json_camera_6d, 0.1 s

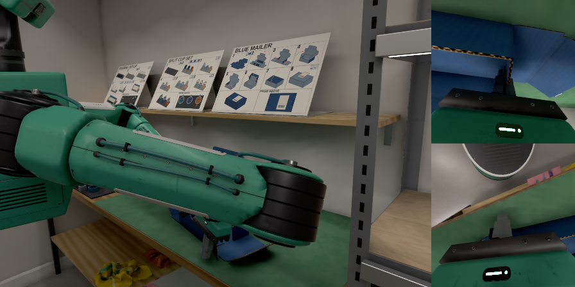R -27 311 808, -19 95 26, -56 -32 77, 0. L -54 253 1075, 41 82 39, -52 -14 85, 2. Base. Camera 473, -3 -98 -19
{"right": {"position": [-0.027, 0.311, 0.808], "rotation": [-0.810, -0.002, -0.587, -0.556, -0.316, 0.769], "gripper": 0.000}, "left": {"position": [-0.054, 0.253, 1.075], "rotation": [-0.753, 0.547, -0.366, -0.515, -0.144, 0.845], "gripper": 0.002}, "base": [0.000, 0.000, 0.000]}

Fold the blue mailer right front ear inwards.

{"right": {"position": [0.007, 0.310, 0.810], "rotation": [-0.805, -0.022, -0.592, -0.556, -0.315, 0.769], "gripper": 0.000}, "left": {"position": [-0.054, 0.261, 1.075], "rotation": [-0.760, 0.536, -0.367, -0.510, -0.141, 0.849], "gripper": 0.000}, "base": [0.000, 0.000, 0.000]}
